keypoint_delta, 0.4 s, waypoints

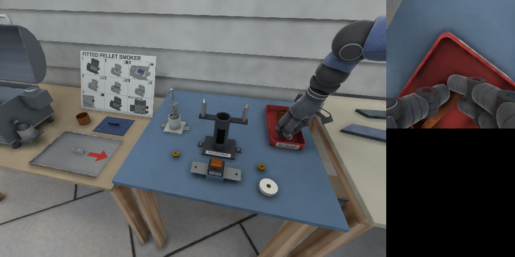R 370 473 519, -7 99 13, -93 -2 -35, 3, tips 0 -12 175, 15 5 175, -15 20 179. Base. Camera 507, 0 65 76, 100 0 0

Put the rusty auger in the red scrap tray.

R493449502522502508476500488t500488501i500519502m500505498 B500500500
